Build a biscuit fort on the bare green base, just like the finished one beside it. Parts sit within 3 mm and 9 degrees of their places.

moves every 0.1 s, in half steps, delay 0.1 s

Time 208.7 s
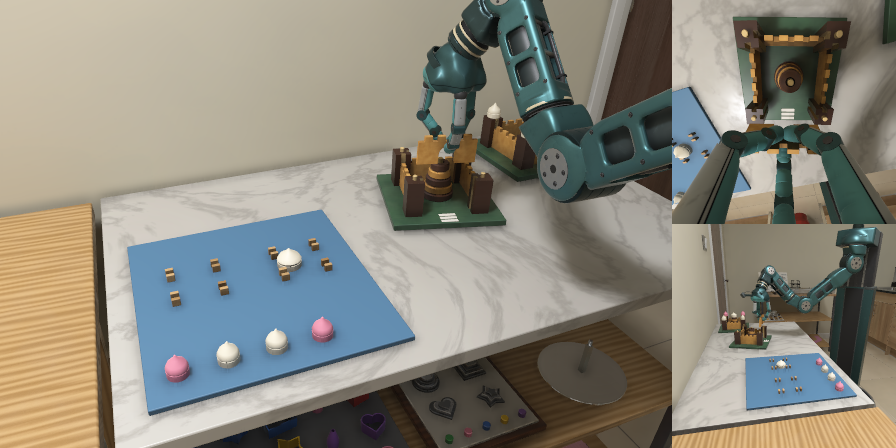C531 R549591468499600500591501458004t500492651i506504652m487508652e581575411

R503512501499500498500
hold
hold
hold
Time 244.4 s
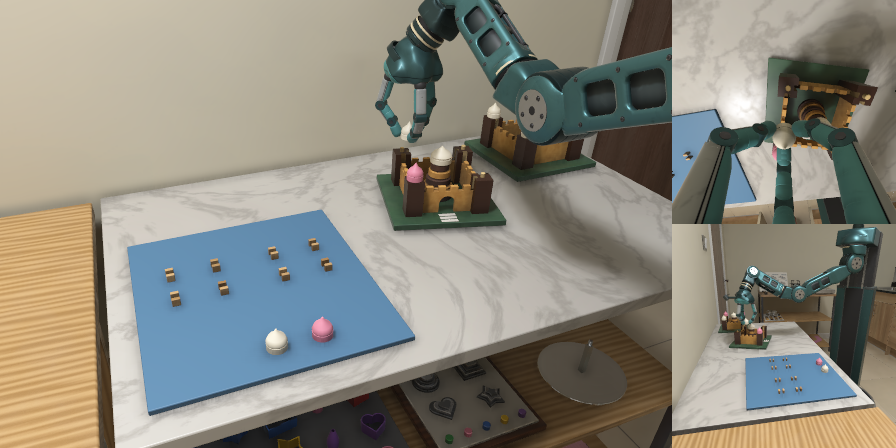C531 R540591487500600499593500463022t500481652i517510652m483510652e577557423

R606506551500518500500
R586518536500516500500
R557524522502510499500
R530522512502506499500
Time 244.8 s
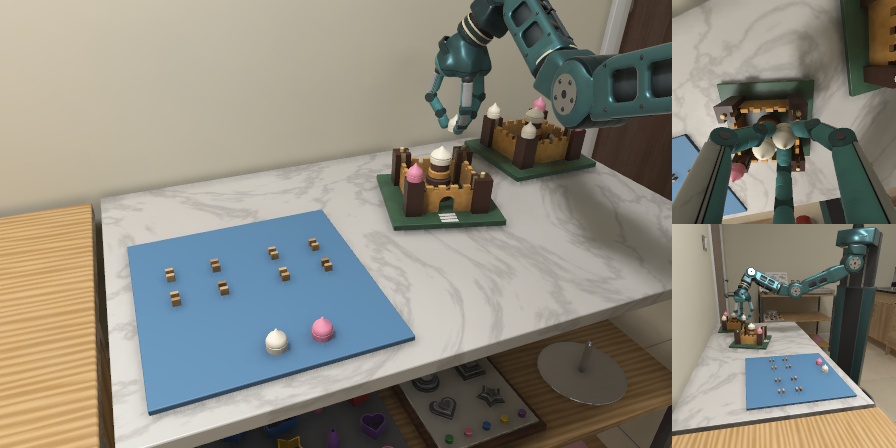C531 R560594497499600499588500452022t500481652i517510652m483510652e587556426

R511514504
R503506501
hold
R500500500
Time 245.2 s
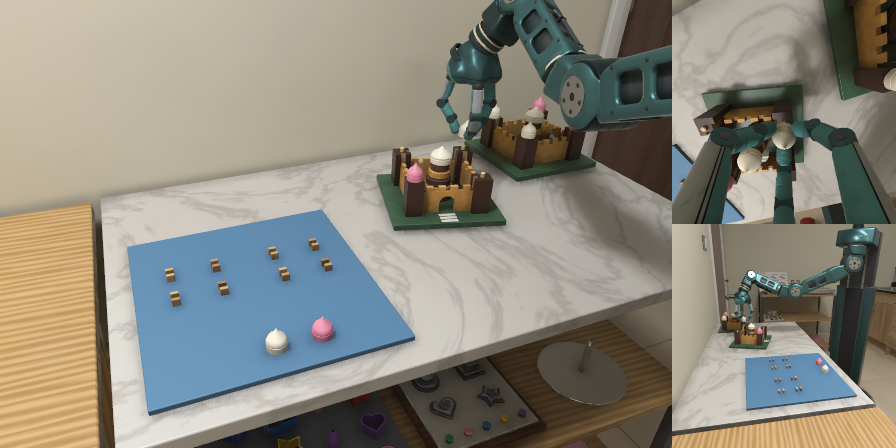C531 R563596498500600500587500450022t500481652i517510652m483510652e588557426

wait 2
R498504501
R498510501501500497500
R498516501
R497522499
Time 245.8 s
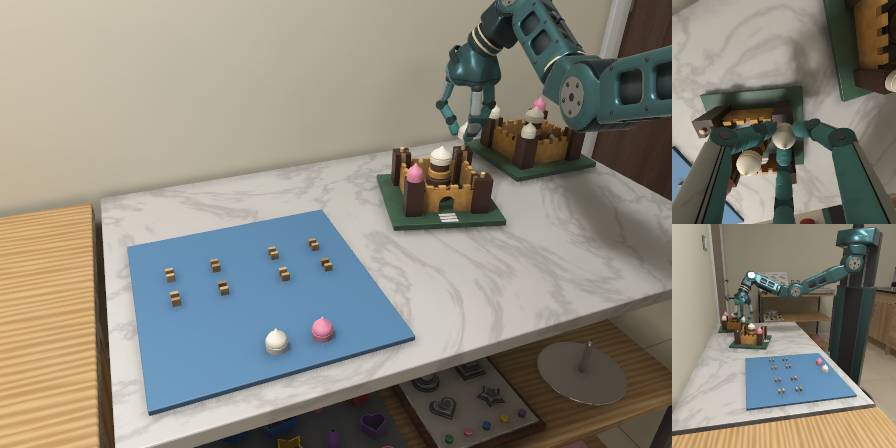C531 R562598498501600500587499450022t500481652i517510652m483510652e588557426

R499520498
R500516500m507495496
R500512500
R500512500
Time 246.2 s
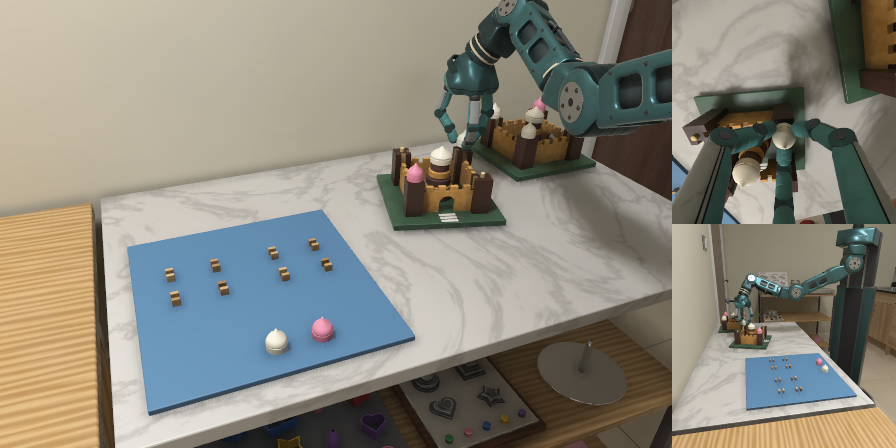C531 R562602498501600500587499450023t500481652i517510652m483510652e588558425

R500510500
R500506500i493495497m507494497
Ri493495497m507494497
Ri493495497m507494497
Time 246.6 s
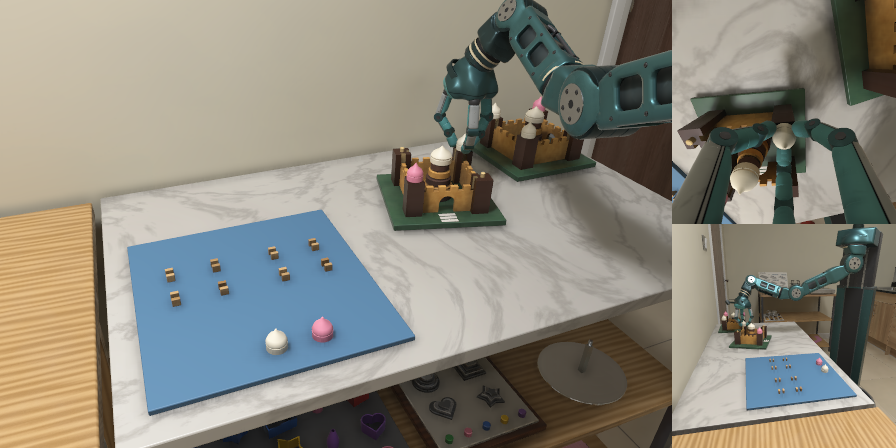C531 R562603498501600500587499450023t500481652i517510652m482510652e588559425

Ri493495496m507494496
Ri493495496m507494496
Rt500505498i495496497m506496497
Rt500502499i498499499m502499499
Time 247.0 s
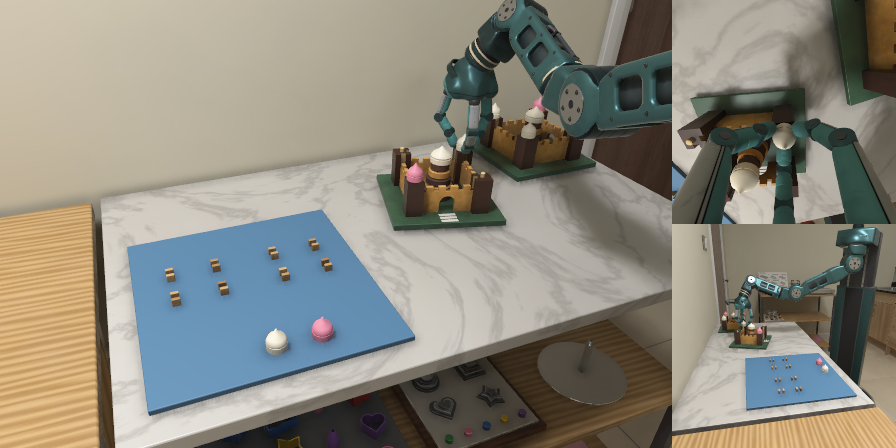C531 R562603498501600500587499450023t500481652i517510652m482510652e588559425

Rt500499500i501500500m499500500
Rt500498500i501501500m499501500
Rt500498500i502501500m498501500
Rt500498500i502501500m498501500
Rt500495500i504502500m496502500
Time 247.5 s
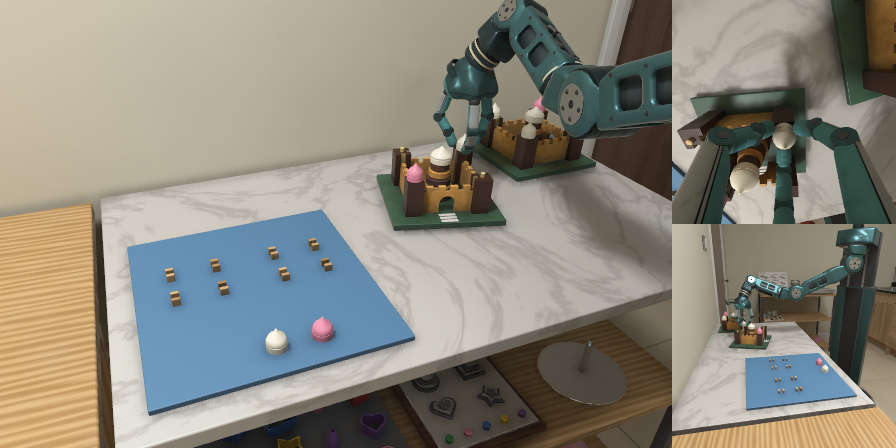C531 R562603498501600500587499450028t500478652i519511652m480511652e588559425

hold
hold
hold
Rt500499500
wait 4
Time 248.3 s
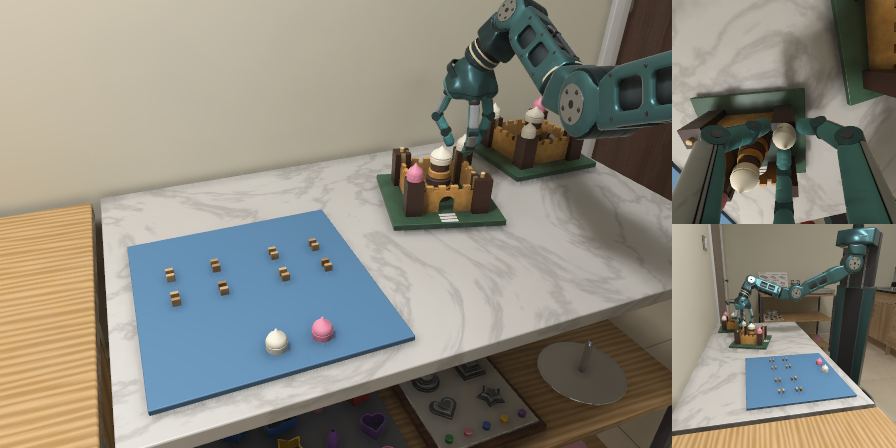C531 R562603498501600500587499450036t500473652i523513652m477513652e588559425

R500494500
R500486500
R500468500
R498452501
R495448498
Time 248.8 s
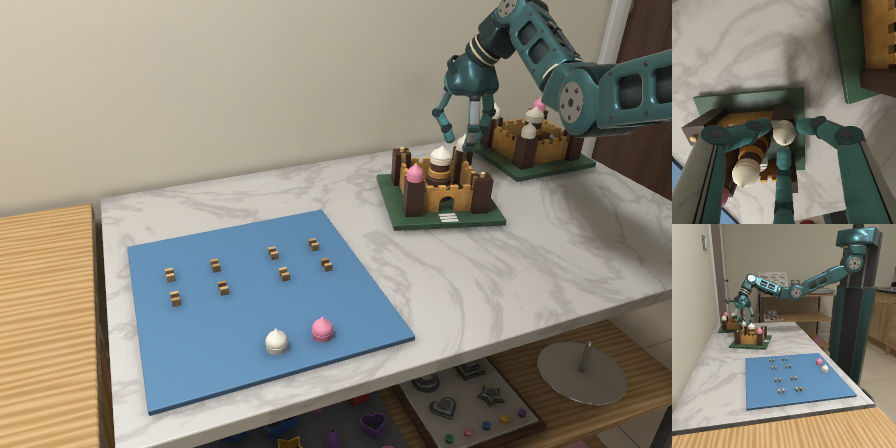C531 R562599498501600500587499450036t500473652i523513652m477513652e587557426

R485458492500496500500
R465476481500492500500
R439488469500488500500
R413498453500482500500
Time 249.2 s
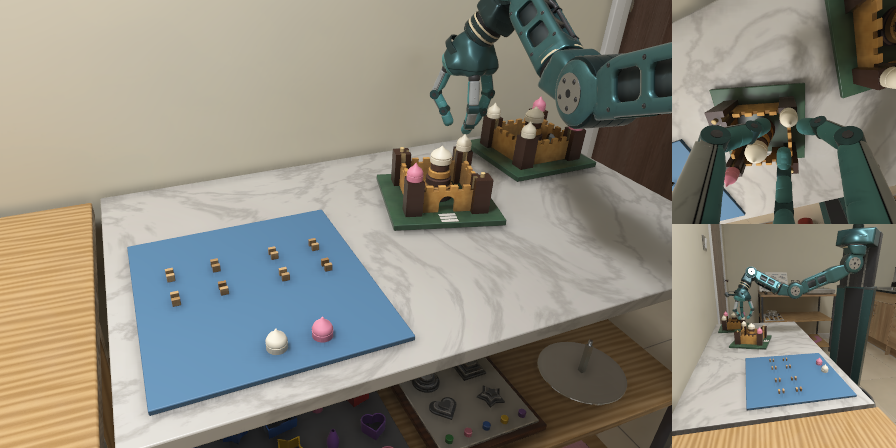C531 R557591496501600501589500454036t500473652i523513652m477513652e584556426

R397500438500478500500
R387502425500474500500
R388500418498472501500
R392500412498472501500
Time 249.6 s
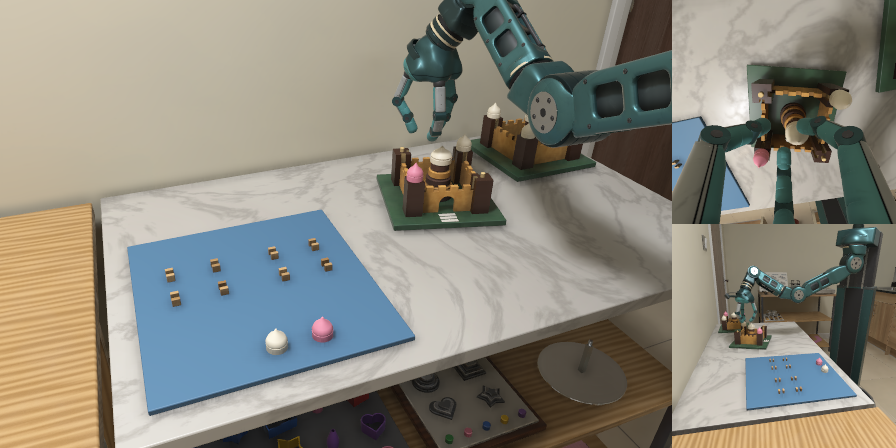C531 R536591483501600501595500468036t500473652i523513652m477513652e572561419

R396500408498474501500
R401500403500472500500
R407500398500472500500
R415500396498472501500
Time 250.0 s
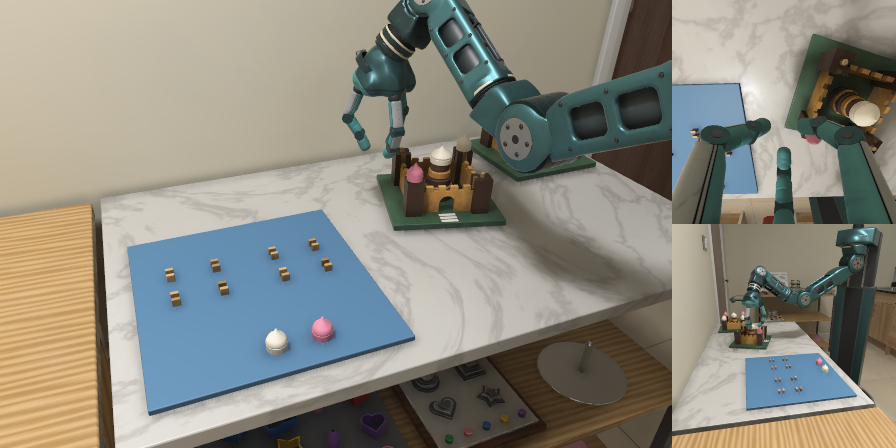C531 R515591464501600501599499488036t500473652i523513652m477513652e562566410

R421500394497474499500
R426500391498474501500
R431500387498472501500
R439500385498472501500
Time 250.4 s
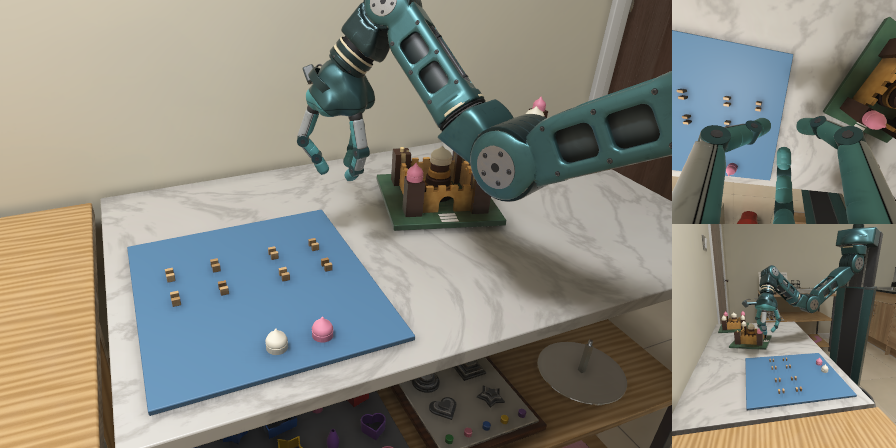C531 R499592441501600501600499507036t500473652i523513652m477513652e553570400

R445500384498472501500
R453504383498474501500
R457506381500474500500
R465520379499472498500
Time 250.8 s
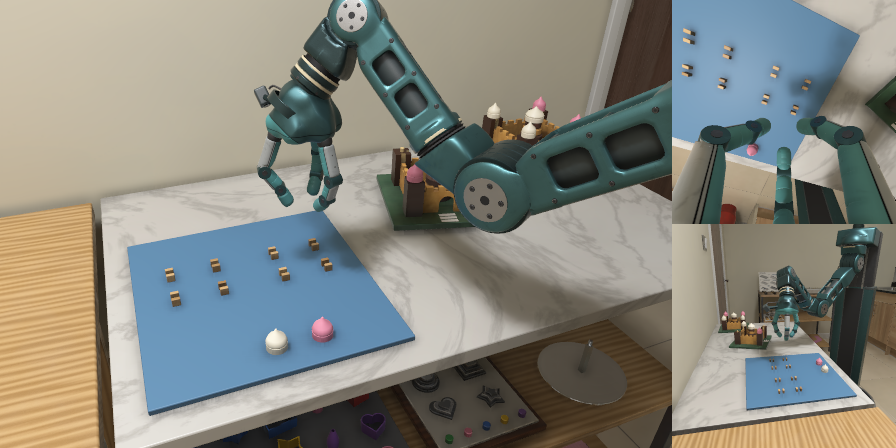C531 R489592417500600500597500526036t500473652i523513652m477513652e547574388

R470534381498472501500
R479554386498474501500
R484564397498476501500
R491564416499480498500
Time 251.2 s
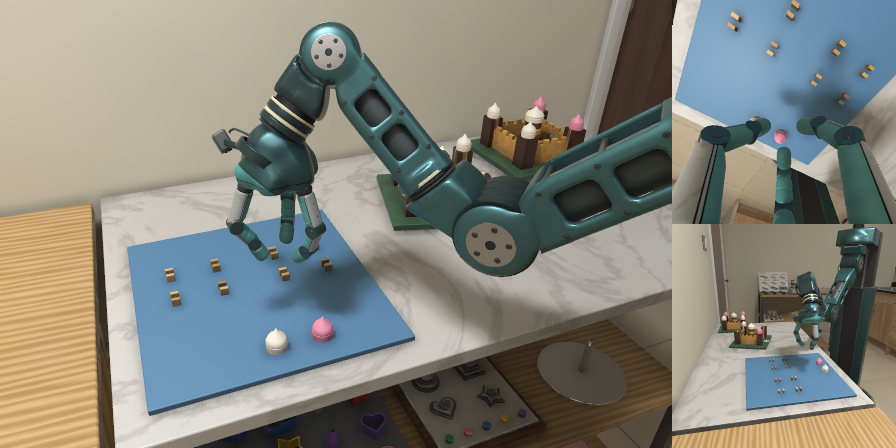C531 R483600394500600501590500544036t500473652i523513652m477513652e547581376

R495554438500486500500
R498536463498492501500
R499520483
hold
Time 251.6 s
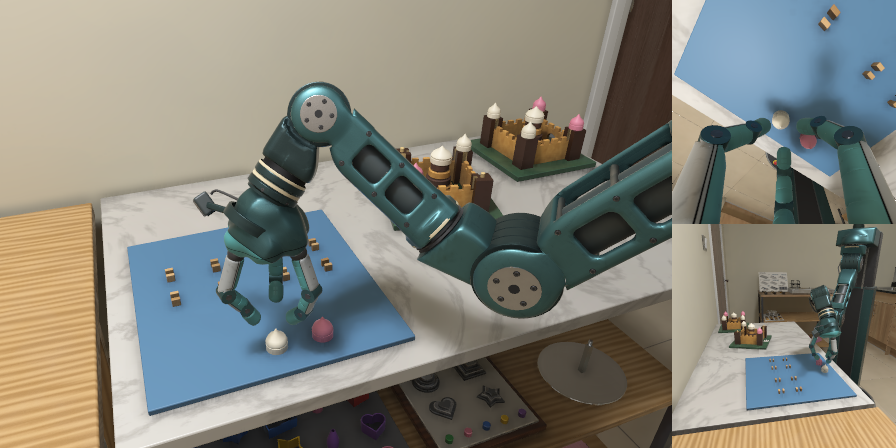C531 R482610382500600500585500552036t500473652i523513652m477513652e550585370

R500502500500500500500
hold
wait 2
R502502499
R502508499
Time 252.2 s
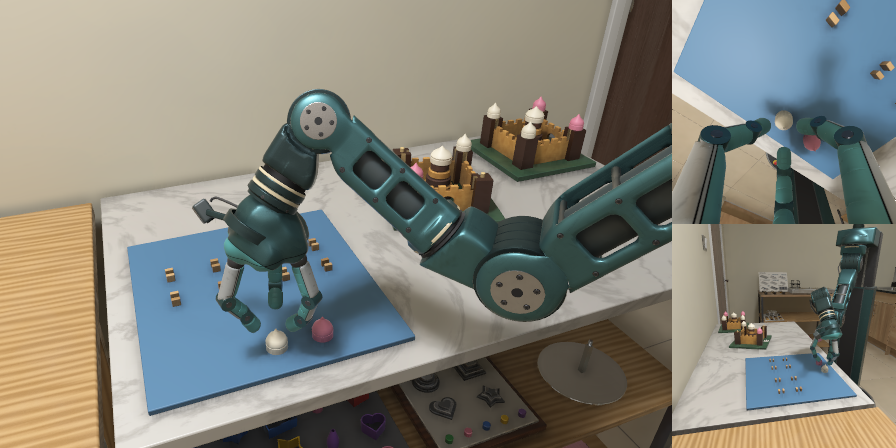C531 R482610382500600500585500552036t500473652i523513652m477513652e550585370

R502520499
R502528499
R502532499
R500530500
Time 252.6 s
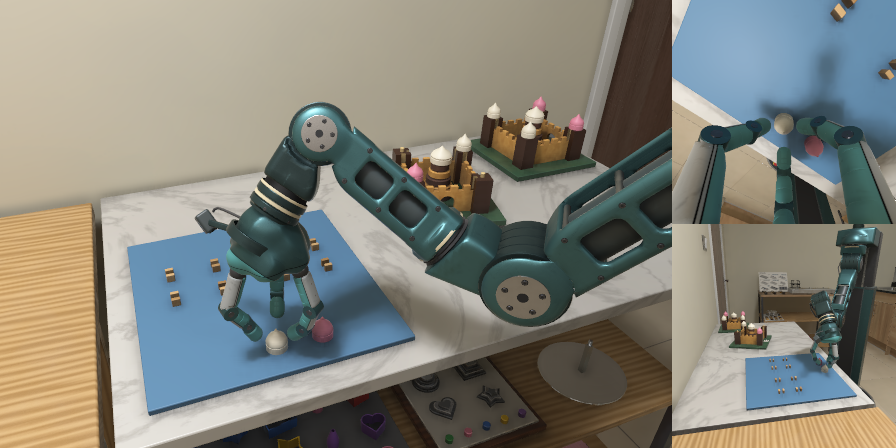C531 R482614382500600500585500552036t500473652i523513652m477513652e551586370

R500526500
R500522500
R500516500
R500510500
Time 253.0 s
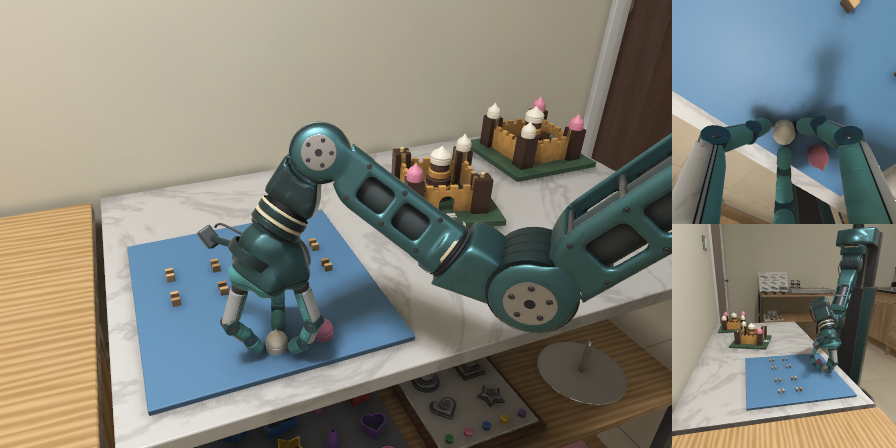C531 R482620382500600500585500552036t500473652i523513652m477513652e554588369

hold
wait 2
Rt500505500i496498500m504498500
hold
Rt500505500i496498500m504498500
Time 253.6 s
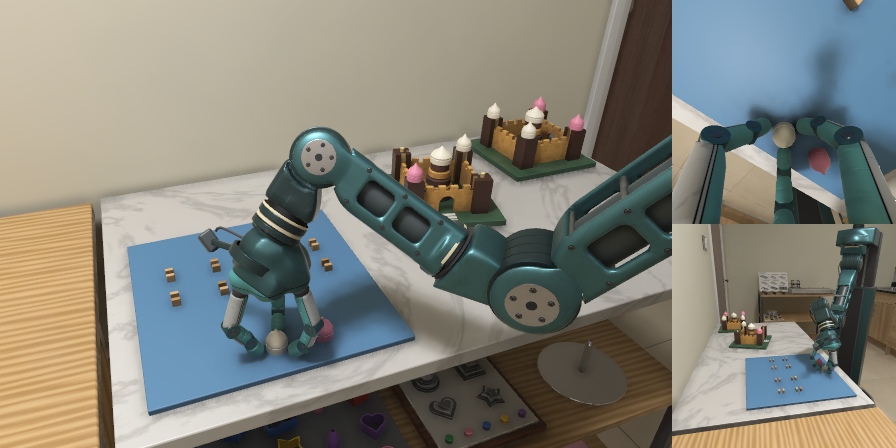C531 R482620382500600500585500552032t500476652i521512652m478512652e554588369

Rt500505500i496498500m504498500
Rt500505500i496498500m504498500
Rt500501500i498499500m504498500
Rt500502499i497498499m503498499
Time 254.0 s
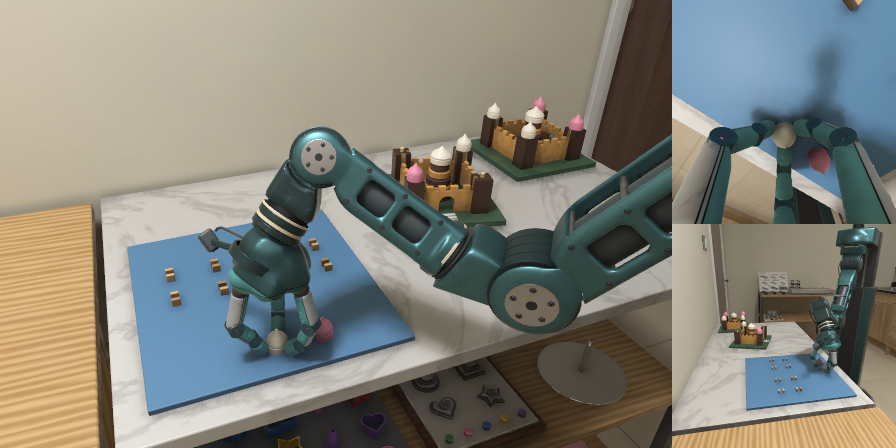C531 R482620382500600500585500552025t500480653i518511653m482510653e554588369

Rt500506497i493496496m507496496
Rt500508497i491495496m508496496
Rt500507497
R500498500
R500494500
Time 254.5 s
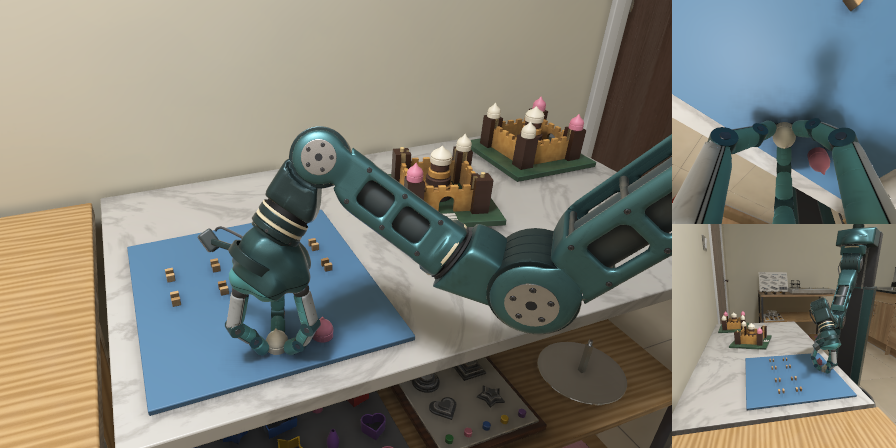C531 R482620382500600500585500552023t500481652i517510652m483510652e554588369

R499480503i492495496
R499460503
R499438512501504502500
R500422524500508500500
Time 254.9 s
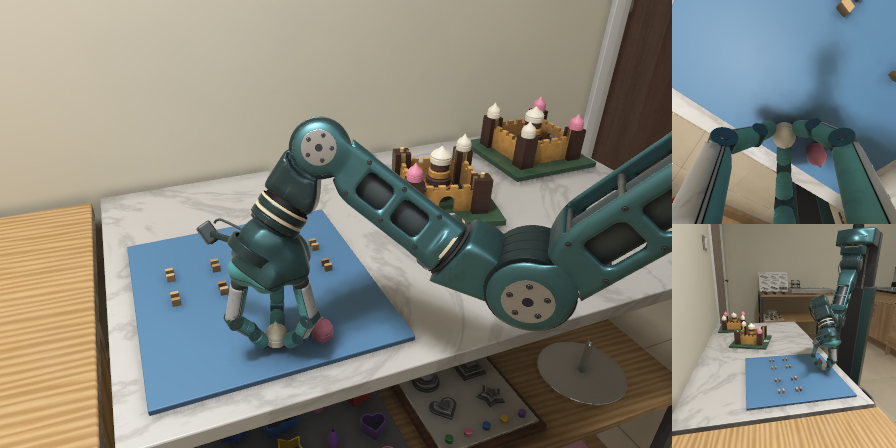C531 R482615382500600500585500552023t500481652i517510652m483510652e551586370

R500418547500516500500
R499424572500524500500
R501442595500532500500
R506464610499536498500
